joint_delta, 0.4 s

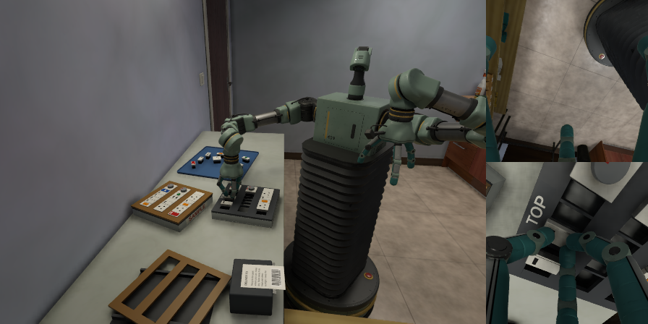R joints 77 38 -74 91 -142 120 69, 542 -223 63, 2 0 -100, -51 86 -2, 10, tips 0 -23 147, 7 4 146, -6 4 146. L joints 117 58 -82 120 -114 139 -75, 353 281 295, 0 0 -100, 0 -100 0, 142, tips 0 82 147, 71 -41 147, -71 -41 147. Torso joints 323. Base. Camera 1161 497 658, -62 -65 -43, -72 69 -1

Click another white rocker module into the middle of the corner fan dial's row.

R510504495501513511489503t500497499i499503501m498499501 L501498499497499501498500 T499 B500500500
